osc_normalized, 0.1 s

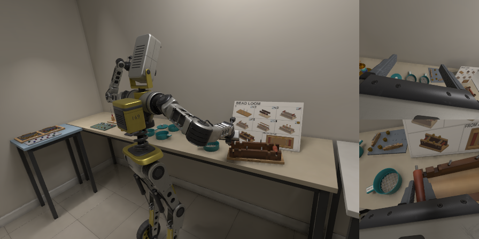R 382 -358 98, 65 36 -67, 48 -87 -1, 23. L 298 384 525, 90 -4 -43, 4 -98 18, 110. Base. Camera -473 -974 592, 59 75 -31, 76 -64 -11

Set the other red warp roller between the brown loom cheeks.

[0.002, -0.005, 0.000, 0.000, 0.000, 0.000, 1.00, 0.000, 0.000, 0.000, 0.000, 0.000, 0.000, -1.00, 0.000, 0.000, 0.000]
